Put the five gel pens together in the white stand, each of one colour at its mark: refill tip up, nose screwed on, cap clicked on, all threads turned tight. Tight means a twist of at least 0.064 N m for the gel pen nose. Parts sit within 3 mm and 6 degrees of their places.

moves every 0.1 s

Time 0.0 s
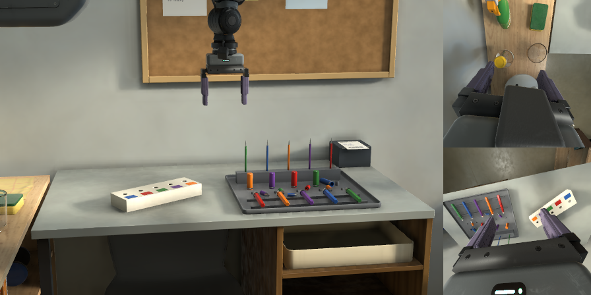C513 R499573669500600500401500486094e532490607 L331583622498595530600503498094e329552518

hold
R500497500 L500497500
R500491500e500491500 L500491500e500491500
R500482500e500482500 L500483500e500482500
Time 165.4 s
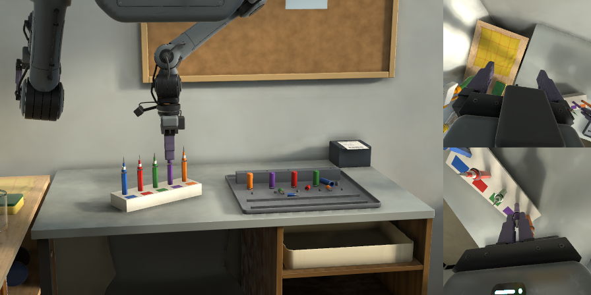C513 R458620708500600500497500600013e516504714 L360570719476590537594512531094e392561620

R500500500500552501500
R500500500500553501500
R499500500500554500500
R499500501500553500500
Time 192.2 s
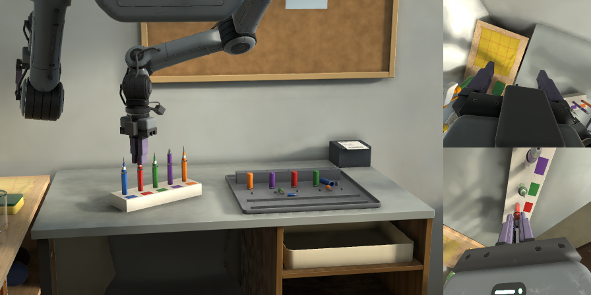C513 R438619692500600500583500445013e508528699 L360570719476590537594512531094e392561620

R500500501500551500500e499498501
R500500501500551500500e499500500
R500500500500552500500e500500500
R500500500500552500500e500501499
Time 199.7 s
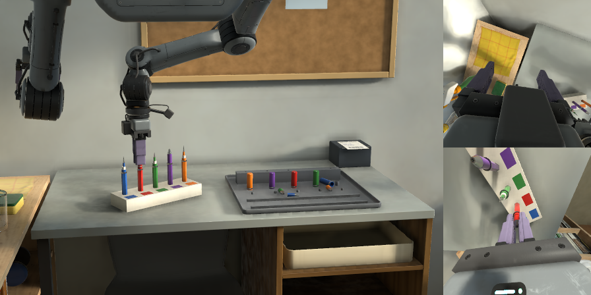C513 R438619692500600500527500404013e508528699 L360570719476590537594512531094e392561620

R500500500500551500500e499501500
R500500500500551500500e500501499
R500500500500551500500e500501499
R500500500500552500500e499498501
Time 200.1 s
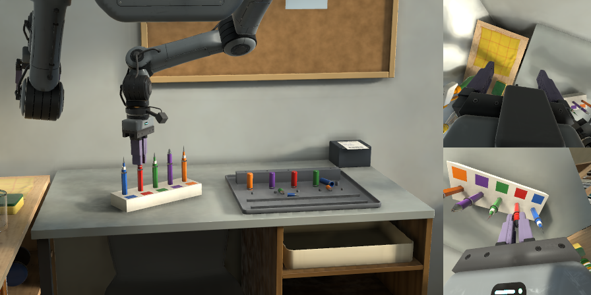C513 R438619692500600500460500408013e508529698 L360570719476590537594512531094e392561620

R500500500500552500500
R500500500500550500500e502509494
R500500500500540500500
R500500500500527500510
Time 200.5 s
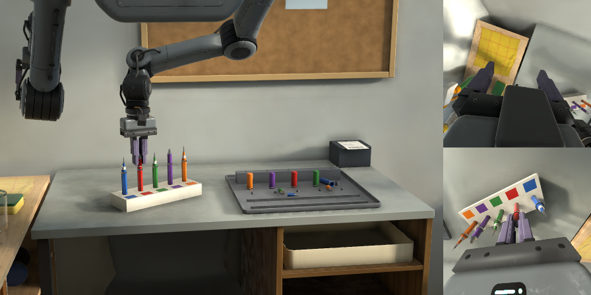C513 R438619692500600500408500461013e509531697 L360570719476590537594512531094e392561620

R500500500500514500507
hold
hold
hold
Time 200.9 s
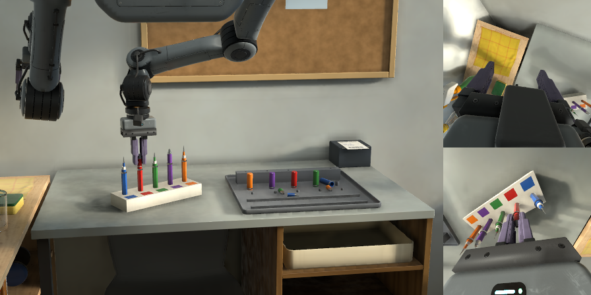C513 R438619692500600500405500469013e509533696 L360570719476590537594512531094e392561620

hold
hold
hold
hold
hold
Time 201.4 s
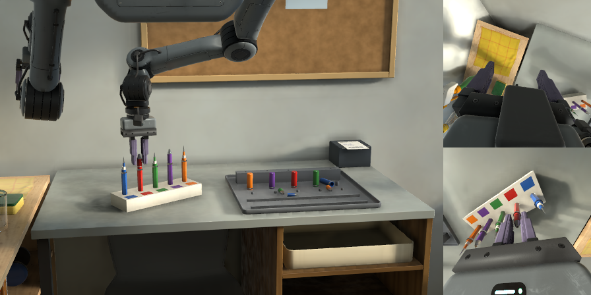C513 R438619692500600500405500468020e509533696 L360570719476590537594512531094e392561620

R500500500500479500500
R500500500500457500500
R500500501500450500500
R500500500500450500500e494484511
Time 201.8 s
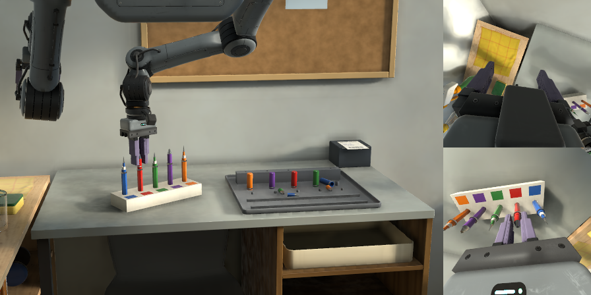C513 R438620692500600500432500426020e508529698 L360570719476590537594512531094e392561620

R500500499500449500500
R500499500500449500500
R500500500500449500500
R500500500500449500500
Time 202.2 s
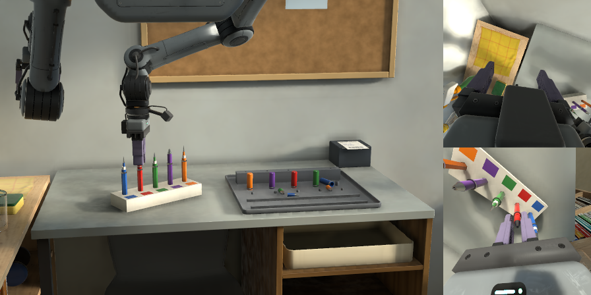C513 R438620692500600500503500400020e505522702 L360570719476590537594512531094e392561620

R500500500500449500500e491481508
R500499500500449500500
R500499500500450500500
R500500499500450500500
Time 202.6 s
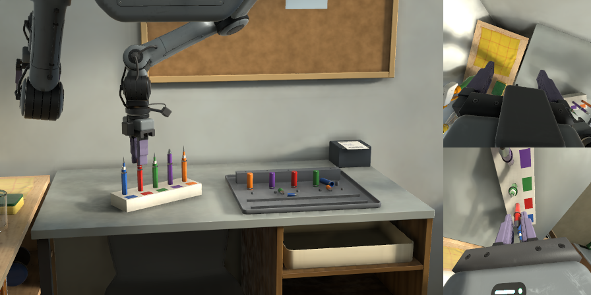C513 R438619692500600500572500431020e501515705 L360570719476590537594512531094e392561620

R500500500500449500500
R500500501500449500500e487481504
R500500500500450500500e493486503
R500500500500450500500e498496501
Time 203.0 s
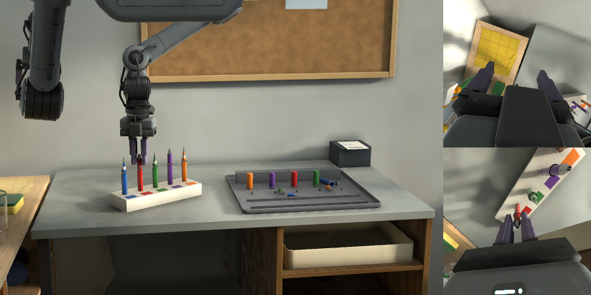C513 R438620692500600500600500501020e497508707 L360570719476590537594512531094e392561620

R500500500500449500500e500499500
R500500500500449500500e500499500
R500500500500449500500e501501500
R500500500500449500500e500498501
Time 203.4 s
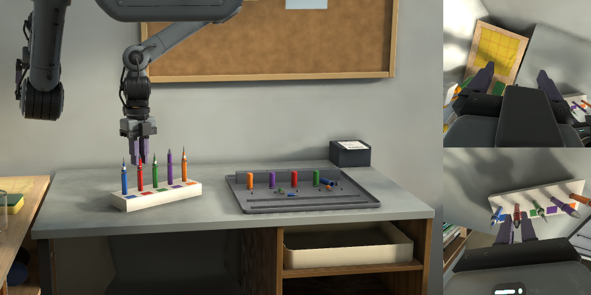C513 R438620692500600500571500571020e497508707 L360570719476590537594512531094e392561620

R500500500500450500500e500496501
R500499500500449500500e500499500
R500500500500449500500e502501500
R500501500500451500500e500499500
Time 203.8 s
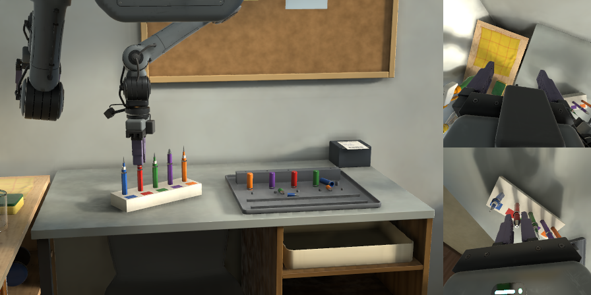C513 R438619692500600500502500600020e496507707 L360570719476590537594512531094e392561620

R500500500500461500500e501501500
R500500500500473500500
R501500500500486500500
hold
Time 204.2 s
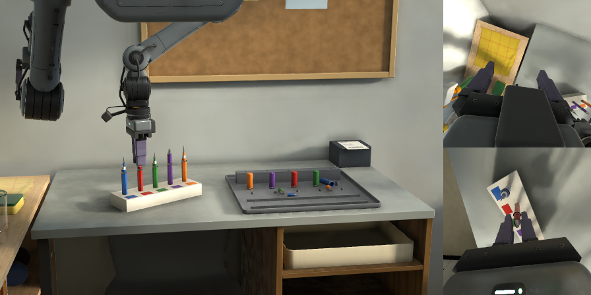C513 R438619692500600500459500591020e496507707 L360570719476590537594512531094e392561620

hold
R500500500500501500480
hold
hold
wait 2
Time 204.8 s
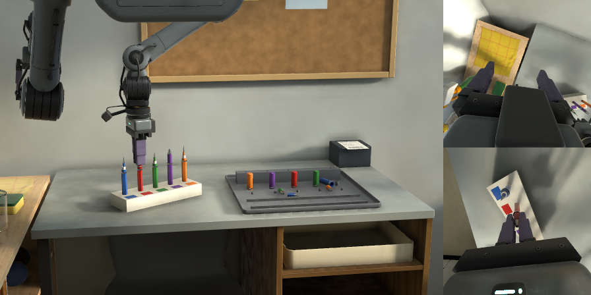C513 R438619692500600500460500591013e496507707 L360570719476590537594512531094e392561620

hold
hold
hold
R500500500500521500504
R500500500500542500500
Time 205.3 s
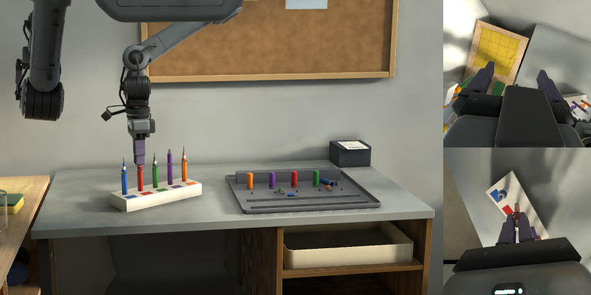C513 R438619692500600500481500598012e497508707 L360570719476590537594512531094e392561620

R500501500500550501500
R499501500500551501500
R499500500500551500500
R499500500500550500500
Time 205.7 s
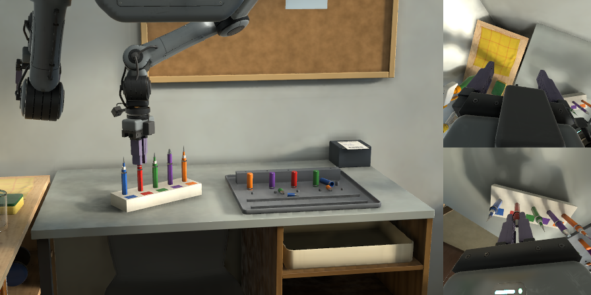C513 R438619692500600500554500584012e502516705 L360570719476590537594512531094e392561620

R500501501500550500500
R500501501500551500500
R500501500500551500500
R500500500500550500500
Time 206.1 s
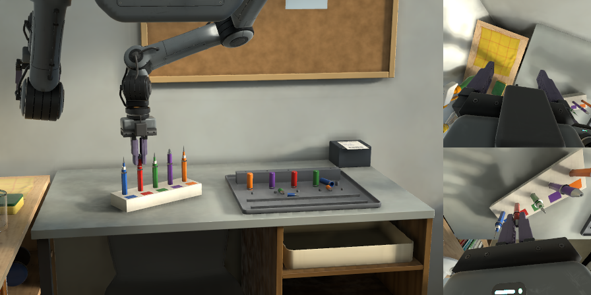C513 R438619692500600500597500523013e506523702 L360570719476590537594512531094e392561620

R500500501500550500500
R500501501500551500500
R500501500501551500500e502508494
R500501500501550500500e500503497
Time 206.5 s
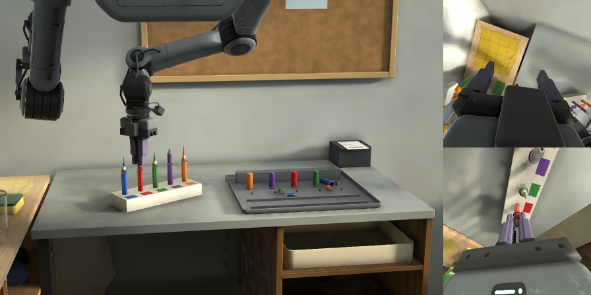C513 R438620692500600500585500448013e508529698 L360570719476590537594512531094e392561620

R500500500500550500500e500501499
R500500501500551500500e500500500
R500500501500551500500e499500501
R500500500500551500500e499499501
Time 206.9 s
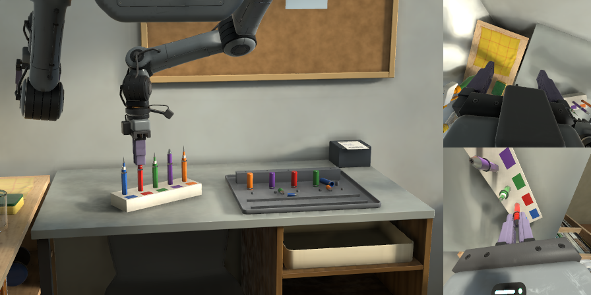C513 R438620692500600500525500403013e508529698 L360570719476590537594512531094e392561620

R500500500500550500500e499499501
R500501500500550500500e500501499
R500501500500551500500e500501499
R500500500500551500500e501501499
